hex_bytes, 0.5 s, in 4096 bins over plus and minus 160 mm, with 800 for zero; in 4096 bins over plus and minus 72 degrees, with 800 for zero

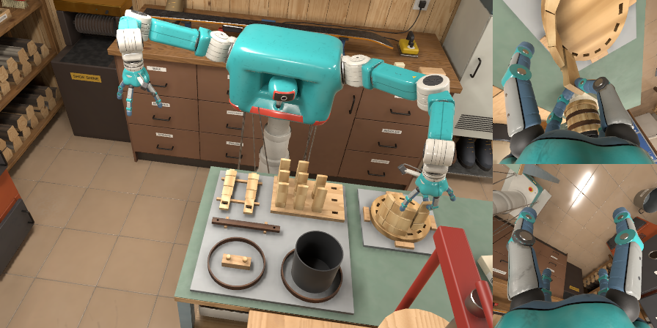R -319 769 1105, -1 100 1, -97 -1 26, 126, tips 0 -73 123, 72 0 123, 0 72 123, -72 0 123. L 591 876 783, 23 97 2, -11 1 99, 5, tips 0 9 122, 75 0 122, 0 -10 122, -76 0 122. Base. Camera 1060, 3 69 73, 100 -5 0

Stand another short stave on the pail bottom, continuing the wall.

8008008008008008000008008008008008008008008008008008008008437F187F800800800FFF800800800800800800800800800800800800800800800
